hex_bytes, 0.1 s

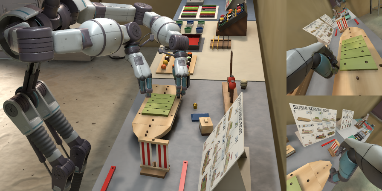R -37 746 1521, 2 99 12, 26 11 -96, 34, tips 23 21 138, 23 95 140, 8 54 93. L 129 906 1834, -5 99 -11, -17 10 98, 10, tips 22 -44 152, 33 -79 155, 9 -71 154. Base. Camera 1000, -3 45 89, 100 6 0

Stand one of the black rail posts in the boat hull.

7D084D7F37FE7FF7D7B5B8008008008008008008008008008047F97AC800800800B618008288037FD7DD8008007D4806800800800
